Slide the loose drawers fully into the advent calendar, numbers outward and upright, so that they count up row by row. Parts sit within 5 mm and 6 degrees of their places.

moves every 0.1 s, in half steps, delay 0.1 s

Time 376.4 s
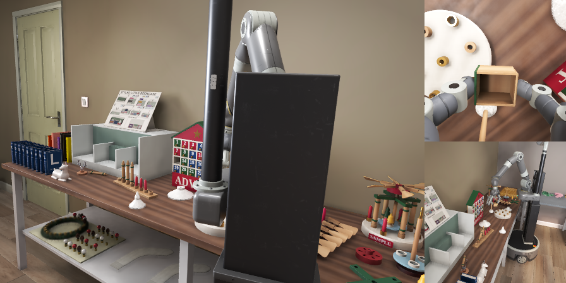C509 R505580542485599497484501599045t500465675i530597675m500533678r470598675e529443476

R402536485502510503500
R402536485502510503500
R403536484499510503500
R403534484499510503500
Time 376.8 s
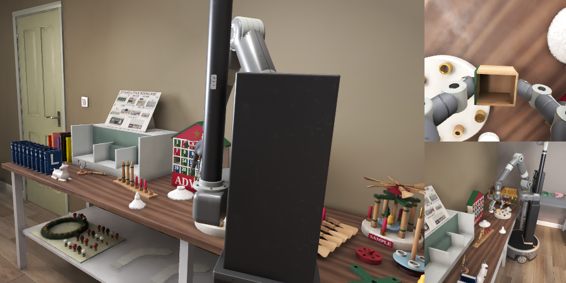C509 R481590538483598498492501600045t500465675i530594676m500533678r470595677e519448479

R402532483501508502500
R402532478501508502500
R402534478503508501500
R411542477502506499500
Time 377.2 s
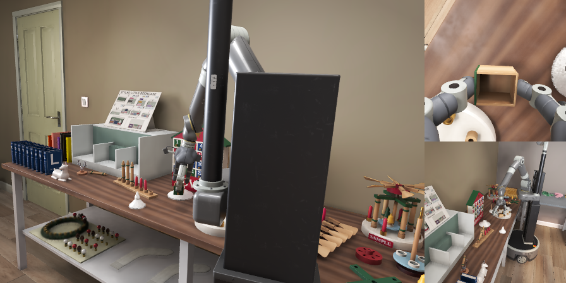C509 R459597534482598499499500600045t500465675i530594676m500533678r470594677e506455479

R429554480500504500500
R452560487500504500500
R475558494
R489548497
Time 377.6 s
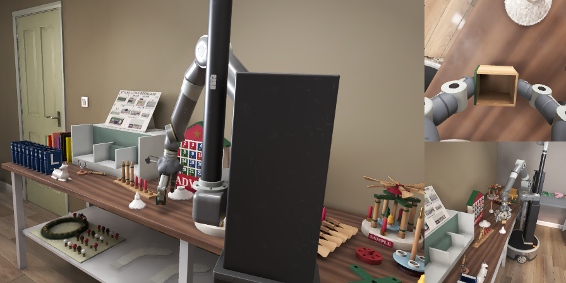C509 R448608531484599499502501600045t500465675i530594676m500533678r470594677e495464482

R497534499
R503522501
R503508501501500502500
hold
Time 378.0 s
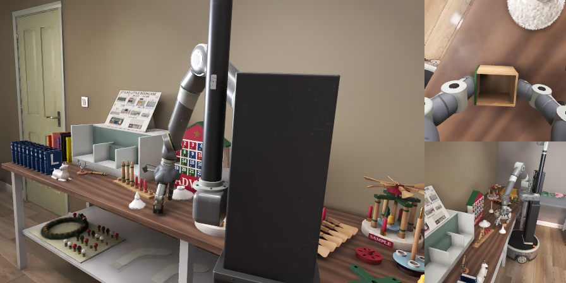C509 R447615531483599500502500600045t500465675i530594676m500533678r470594677e494467484

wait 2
R500500500t500518495m500470490
Rt500503499m500494499
Rt500499500m500501500
Rt500498500m500502500
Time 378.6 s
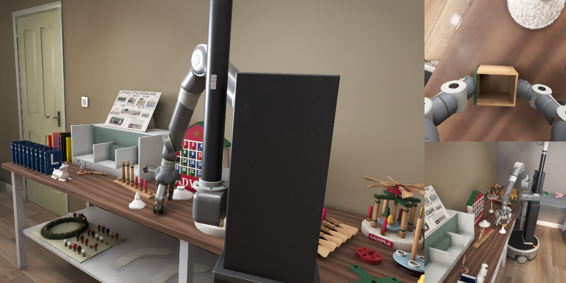C509 R447615531483598500502500600049t500463675i530594676m500536678r470594677e494467484

Rt500497500m500503500
Rt500494500i500506498m500505500r500506497
Rt500491500i500518491m500507499r500517491
Rt500494501i500518490m500505500r500519489
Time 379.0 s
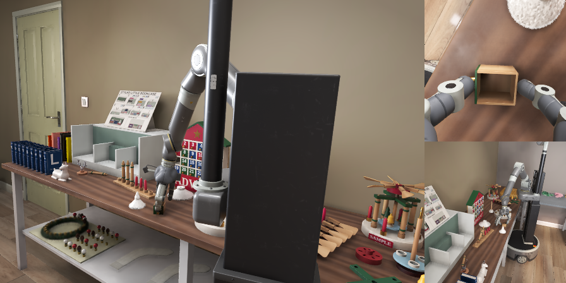C509 R447615531483598500502500600059t500459675i530601673m500540678r470601674e494467484

Ri500516490r500516490
Ri500514490r500513490
Ri500511491r500511491
Ri500507494
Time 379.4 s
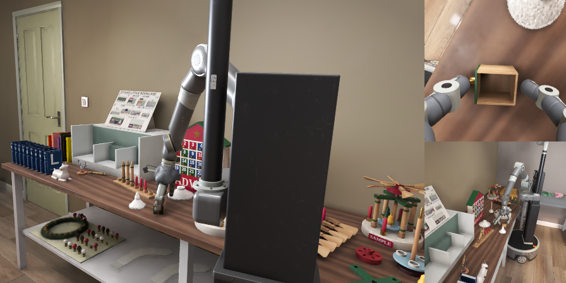C509 R447615531483598500502500600065t500455676i530620661m500543678r470620661e494467484

Ri500504497
Rr500502498
hold
R502492499t500502500m500498500
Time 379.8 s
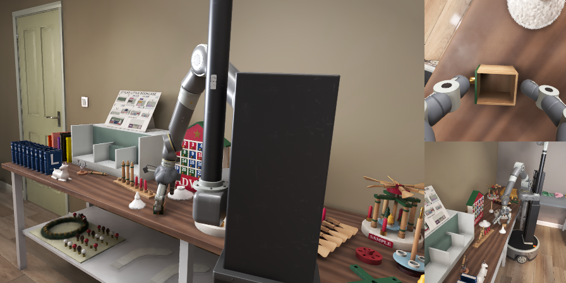C509 R447615530483598500502500600065t500455676i530625657m500543678r470624657e494467484

R503472498t500506499i500498501m500491499r500498502e502482480
R508448498502496499500t500502500i500500499m500497500r500501500e508468471
R513424494501490497500i500501499m500501500e520452464
R516408492500484496500m500503500
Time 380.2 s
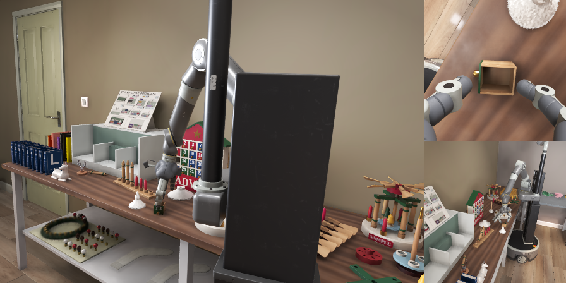C509 R449602530484599500496499600059t500458676i530625657m500540678r470624657e497460479

R519402486499476494500t500499500
R519408481499468491500
R519420481501464490500
R518434480501464490500
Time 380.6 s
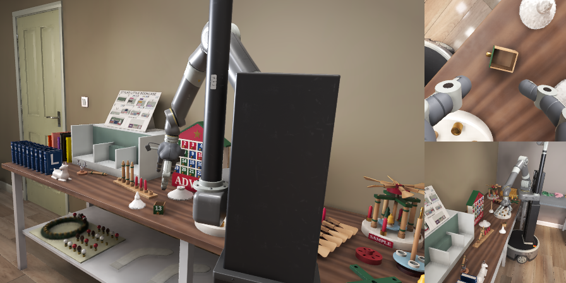C509 R453585526488599498476499597060t500457676i530625657m500541678r470624658e504449470

R517444478501464490500
R517450478503462489500
R515454479504462491500
R512456478505464490500
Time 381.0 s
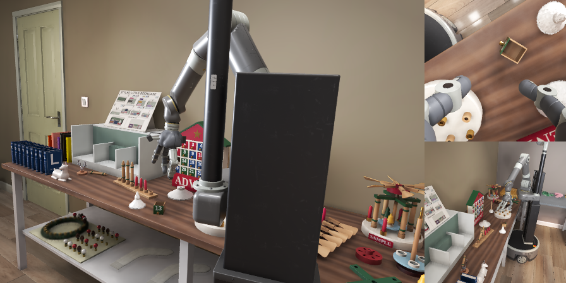C509 R457572521496600499447499585060t500457676i530625657m500541678r470624658e509443463

R511460479507466489500
R510464478509466488500
R508468479510466487500
R505472481512470485500
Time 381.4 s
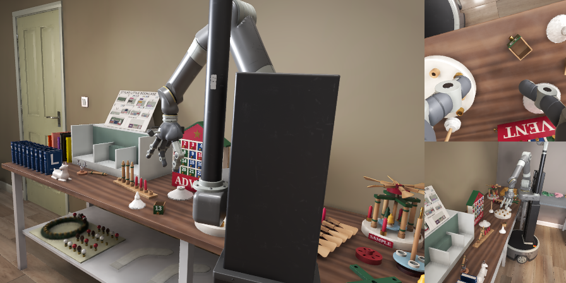C509 R459565517504600505429499570060t500457676i530625657m500541678r470624658e513439456

R500480481512474485500
R498488482513476487500
R498494485514480489500
R497498488515482491500
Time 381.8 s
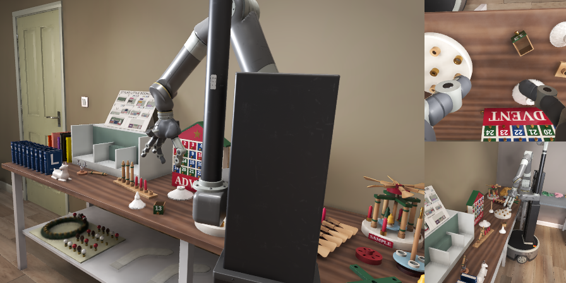C509 R459562513512598519416500555060t500457676i530625657m500541678r470624658e513437450

R495502489515480491500
R493506488515478491500
R492512486515474491500
R488518488516472492500
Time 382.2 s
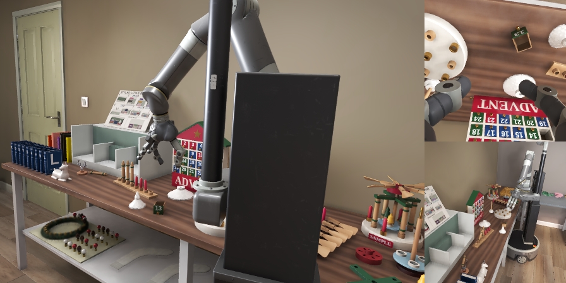C509 R457564511513594532408500538060t500457676i530625657m500541678r470624658e512437446

R488526488517470494500
R487532490518468496500
R483536492517466497500
R482542494515464498500
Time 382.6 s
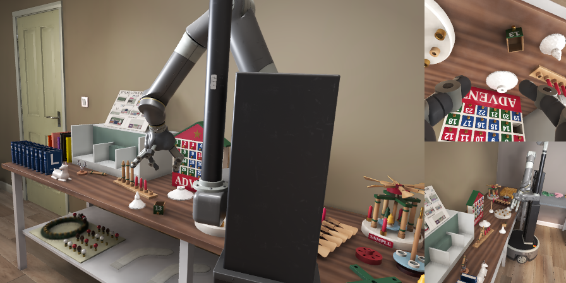C509 R453571509507588546401500514061t500457676i530625657m500541678r470624658e508438443

R483550499515464498500
R483562503514468501500e447524483
R482574513513472502500e429538480
R484580519510476501500
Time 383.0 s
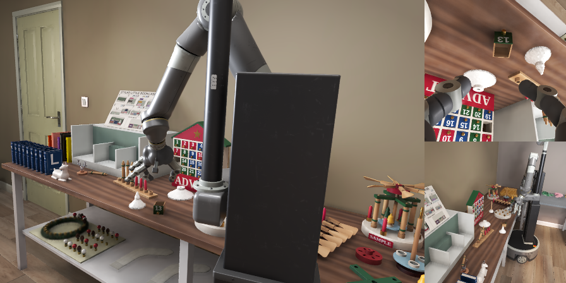C509 R450583511496584555400500493061t500457676i530625657m500541678r470624658e497443440

R488580526506482501500e422554499
R493574530504490502500e437552524
R496560528e460542539
R496540521e477530535
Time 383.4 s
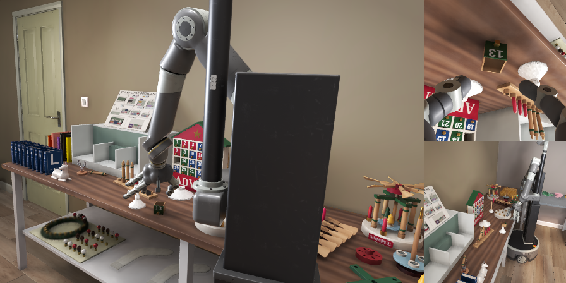C509 R448601517491582557401500485061t500457676i530625657m500541678r470624658e483454444

R497518511
hold
R501500502
hold
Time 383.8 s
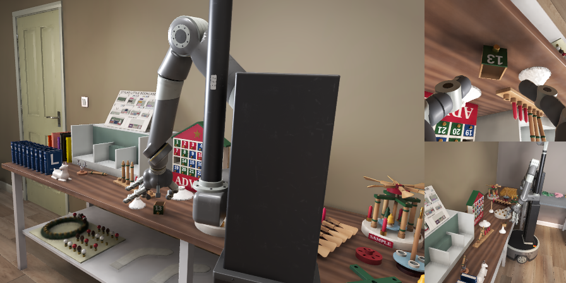C509 R447602518491582557401500485061t500457676i530625657m500541678r470624658e482456446

hold
hold
R500520512500498500500
R499540524
R496548528500498500500t500504499i500498501m500494499r500500499
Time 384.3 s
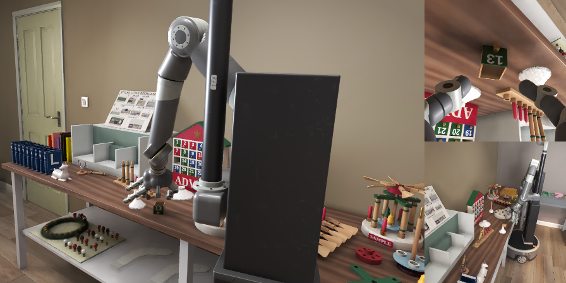C509 R447606521491582557401500484061t500457676i530625657m500541678r470624658e479460449

R497546525t500503500i500500499m500497500r500501499
R498538520t500506499i500499501m500492499r500501499
R498530515t500514498i500497503m500481496r500499501
R498516508t500503500i500500501m500496500r500503497
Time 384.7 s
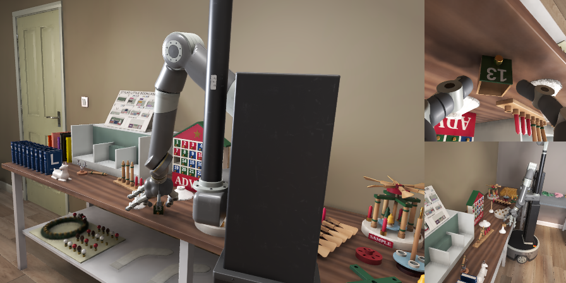C509 R446614525490582557401500483050t500461675i530624657m500534677r470621660e475467456

Rt500497501i500502499m500506502r500504496
Rt500495501m500510502
Rt500503501m500498501
Rt500512500m500488500
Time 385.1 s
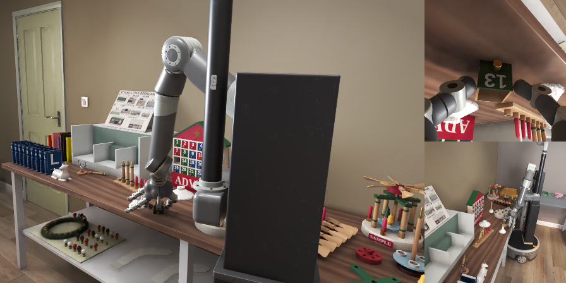C509 R446616526490582557401500483050t500462676i530623658m500536678r470621660e475467457

Rm500488500
Rm500497500
Rt500510497i500499500m500482494r500502498
Rt500520492i500496503m500465485r500498501
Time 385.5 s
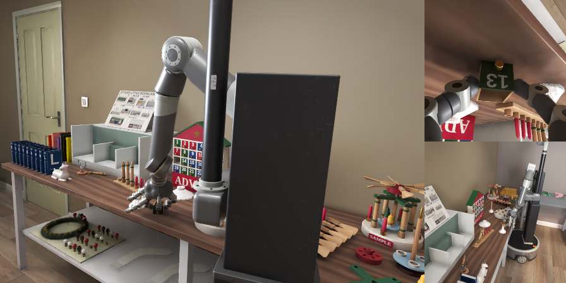C509 R446616526490582557401500483040t500469677i530623659m500532679r470621660e475467457

Rt500528487i500493506m500453476r500495504
Ri500494505m500455478r500494505
Rt500530488i500495504m500454478r500495503
Ri500495503r500496502
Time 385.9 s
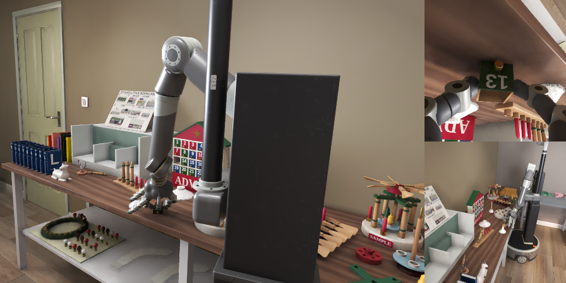C509 R446616526490582557401500483037t500469675i530614666m500529678r470613667e475467457

Ri500496503r500497502
R502496499i500497502r500492505
R500480500i500495503r500492505e502488480
R499458506i500498501r500495503e508476467
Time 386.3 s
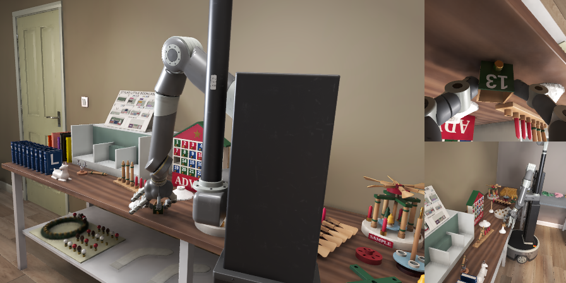C509 R446614526490582557401500483037t500469675i530608671m500529678r470604672e475466456

R495436519502504499500i500498501r500497501e514468461
R493428535504510500500i500497502r500498501e519468470
R486434551506514501500i500496502r500497501e521476499
R485444563506518499500r500496502e523486526
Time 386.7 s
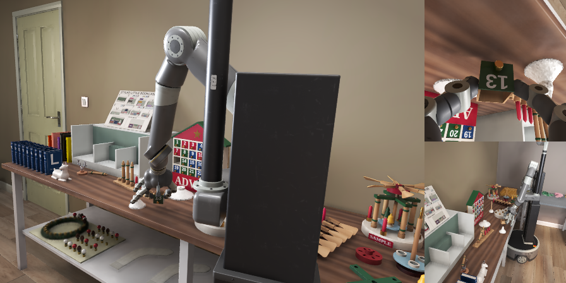C509 R445600533493580559401500489037t500469675i530604673m500529678r470601674e480459451

R482450577504520500500
R479454588502524499500i500497501r500497501
R478460594500528500500
R480466597498528501500i500496502r500498501
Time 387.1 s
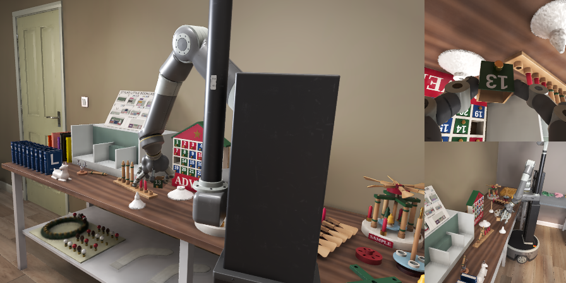C509 R441590549503579561400500505037t500469675i530600674m500529678r470597676e484461463

R481470599497526499500i500496502r500498501
R484474604498524501500
R490480605498522501500
R497484605498520501500
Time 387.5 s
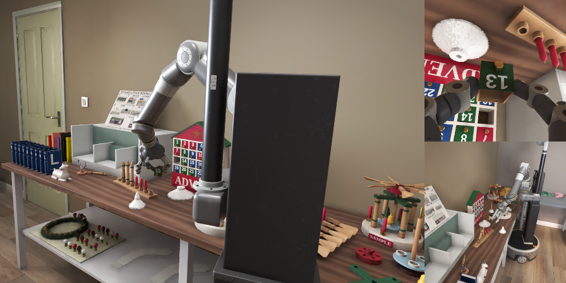C509 R437585571515581557403501525037t500469675i530596676m500529678r470595676e484472478

R508488605499516503500
R519492603501512502500
R529492593501508502500
R533494576
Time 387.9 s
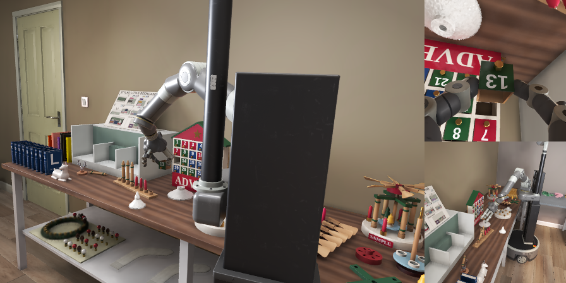C509 R440583593522582553407501537037t500469675i530596676m500529678r470595677e485486491

R530496557
R522498540
R513498525
hold
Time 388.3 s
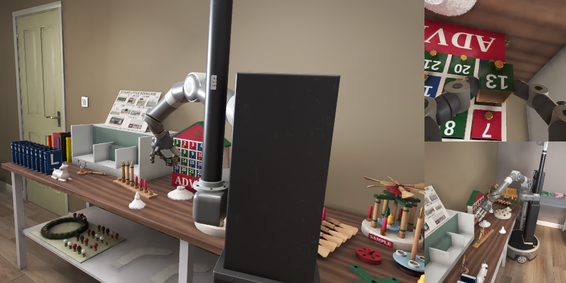C509 R446582605522582553407500538037t500469675i530596676m500529678r470595677e488490496

hold
hold
hold
R500500500500502500500
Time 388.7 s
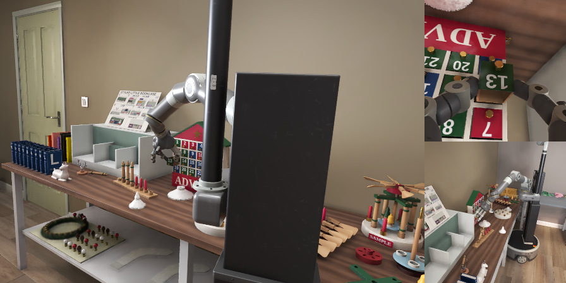C509 R446582605522582554407500537037t500469675i530596676m500529678r470595677e488490496

R503500501500504500500
R504500502503506501500
R506500506
R505498509
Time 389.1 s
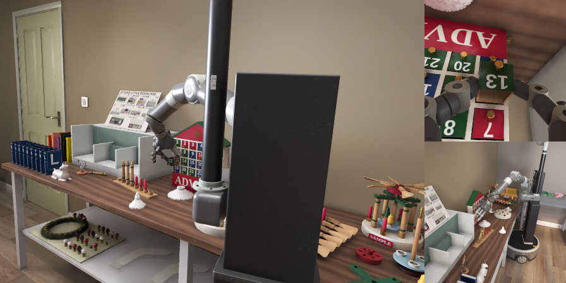C509 R447582606523581554408499540037t500469675i530596676m500529678r470595677e488491496

R506498510
R506500510
R508500509
R508500509
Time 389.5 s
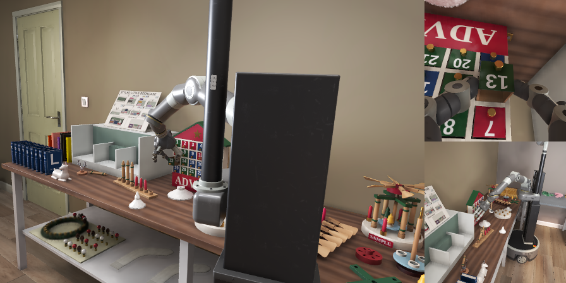C509 R448582608523581554408499540037t500469675i530596676m500529678r470595677e488492497

R508500509
R505500509
R505498509
R505498509
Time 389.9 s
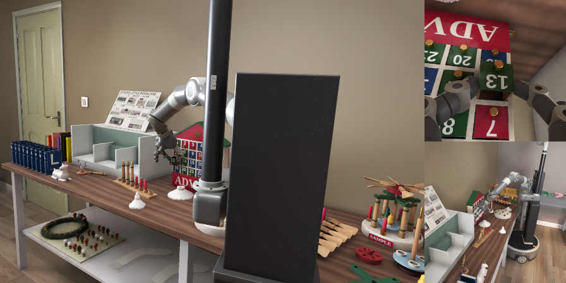C509 R449582610523581554408499540037t500469675i530596676m500529678r470595677e489493498

R504500507
R502500503
hold
hold
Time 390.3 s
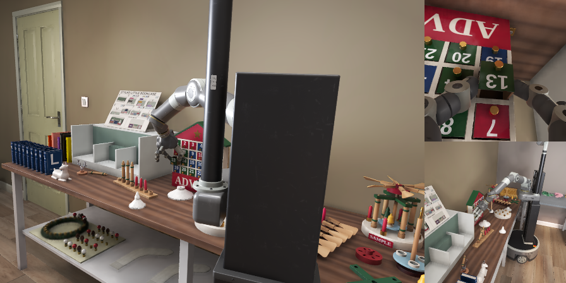C509 R450582611523581554408499540037t500469675i530596676m500529678r470595677e489494499

Rt500521493i500499500m500466487
Rt500506499m500489498
Rt500499500i500501500m500501500
Rt500498500i500501500m500502500
Rt500497499m500503499
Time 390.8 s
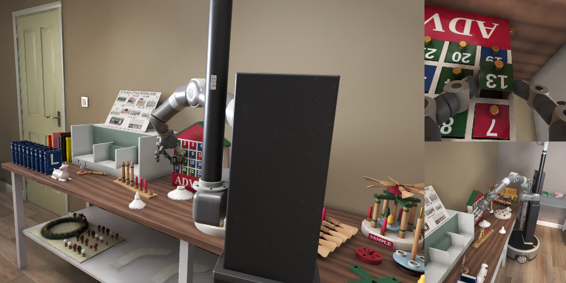C509 R450582611523581554408499540042t500467676i530596676m500532678r470595677e489494499

Rt500496500i500501499m500503500r500502499
Rt500494500i500515492m500505500r500516492
Ri500517490r500522487
Rt500495500i500516490r500520487
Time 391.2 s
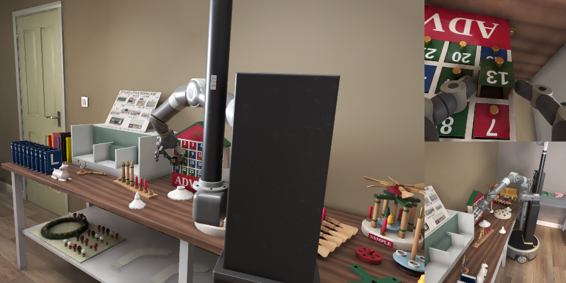C509 R450582611523581554408499540051t500462675i530610669m500537678r470611668e489494499

Ri500511492m500501500r500514489
R500500496t500497501i500512491r500509492
R491500482r500506495
R480498468t500500501i500505495r500504497
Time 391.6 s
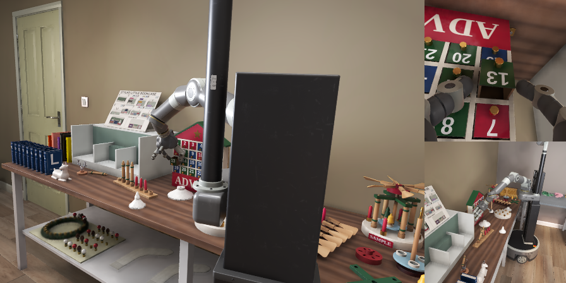C509 R449582609523581554408499540055t500459676i530622660m500537678r470623658e489493498

R472500463t500501500i500503497
R469502469499498498500i500504496
R468504487498494501500i500503497
R469506503498492501500i500503497
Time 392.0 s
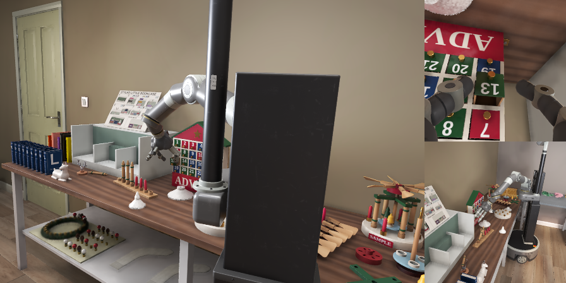C509 R442583604521581554407499537054t500460676i530620661m500537678r470625657e486491495

R477506516500492500500
R487506524500492500500i500503497
R503500531
R515496533i500503497
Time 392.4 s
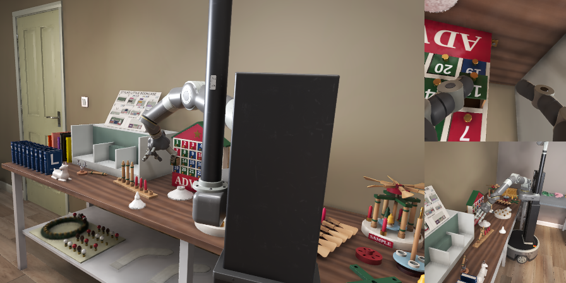C509 R440583610519581555406500534054t500460676i530618663m500537678r470625657e486498498

R519496531i500503497
R518498526i500503497
R514498519i500503497
R507498512i500504496
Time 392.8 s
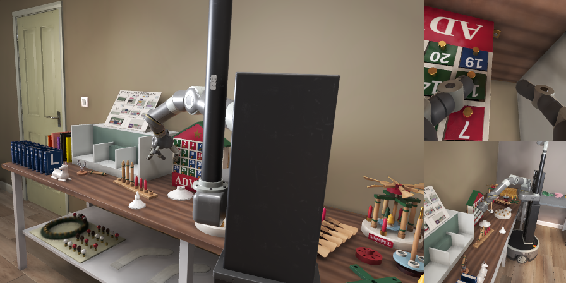C509 R443583614519582555406499534053t500460676i530616665m500537678r470625657e488501501

R504500507
Ri500506495
hold
hold
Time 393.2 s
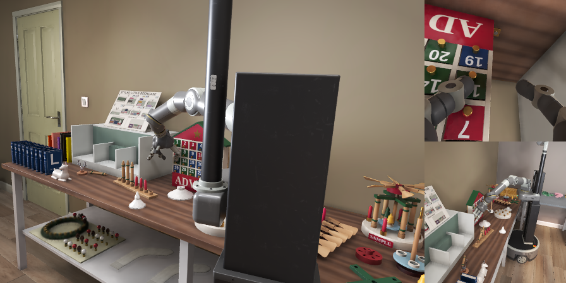C509 R443583614519582555406499534053t500461676i530618663m500537678r470625657e488502501

R492496484500500500500t500494500i500505496m500505500
R482490464498500501500t500484500i500505496m500513500
R481466446496502500500t500481500i500505496m500517500
R489444441492506502500t500487500i500504496
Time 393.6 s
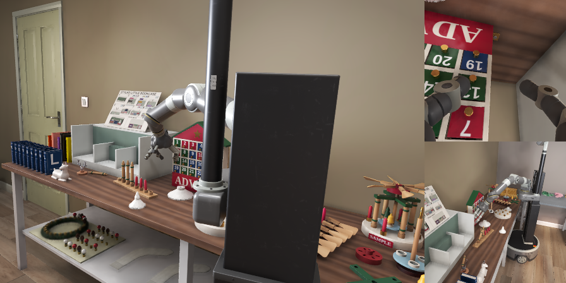C509 R440578606519583553406500535081t500447676i530622659m500551678r470625657e487495497

R499422442490508504500i500503497
R510410444489510505500
R515402448488512503500
R518400453488514503500
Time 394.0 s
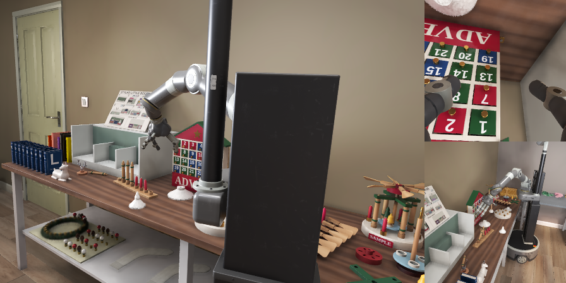C509 R442559594520587545409499542088t500443676i530624657m500555678r470625657e490479491

R519400458487514506500
R523398460487514506500
R525396461489512505500
R526398463489510505500
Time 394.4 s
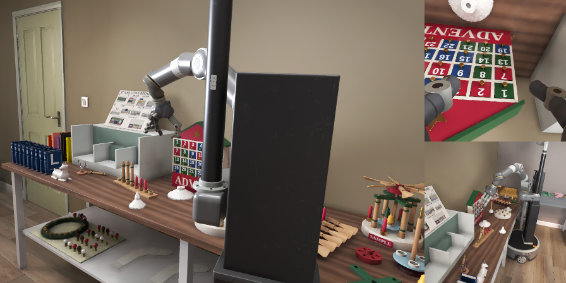C509 R446539587520591537413499549088t500443676i530625657m500555678r470625657e496467486

R524408466490508504500
R522420470492504502500
R514440477496502500500
R509458485
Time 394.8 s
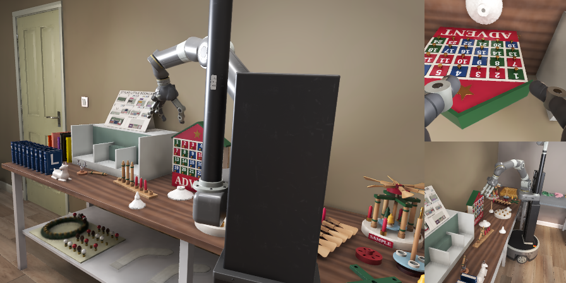C509 R451521580519593532415499552088t500443676i530625657m500555678r470625657e500460482

R505480492
hold
R502500499
hold
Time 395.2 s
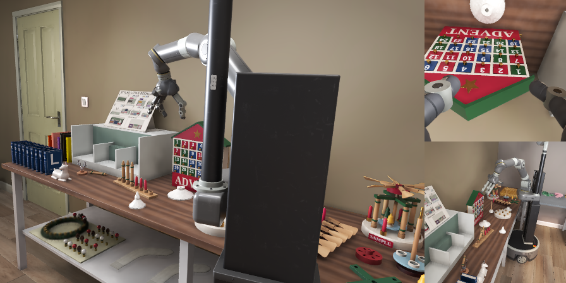C509 R451520579519593532415500552088t500443676i530625657m500555678r470625657e501459481

hold
hold
hold
hold
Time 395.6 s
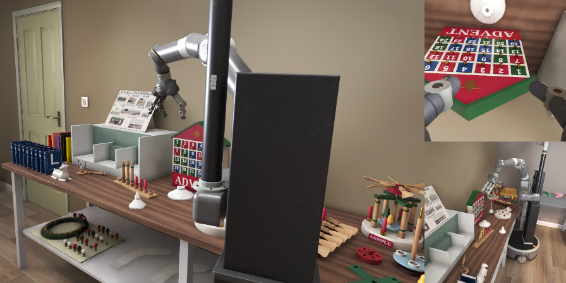C509 R451520579519593532415500552088t500443676i530625657m500555678r470625657e501459481

hold
hold
hold
hold
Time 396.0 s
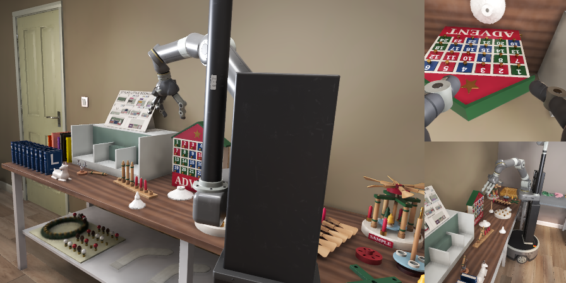C509 R451520579519593532415500552088t500443676i530625657m500555678r470625657e501459481

done
